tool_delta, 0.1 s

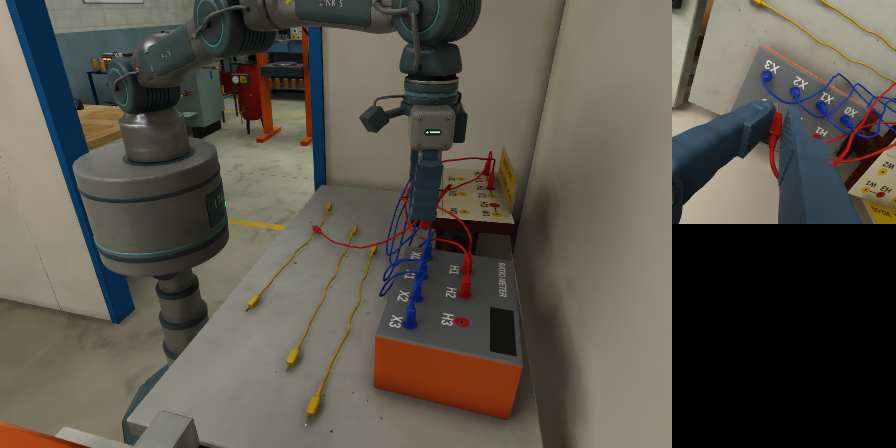R 113 252 526, 0 100 0, 10 0 100, 11. Base. Camera 532, -1 46 89, 100 2 0

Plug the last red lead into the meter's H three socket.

R463485537496475507489 B500500500
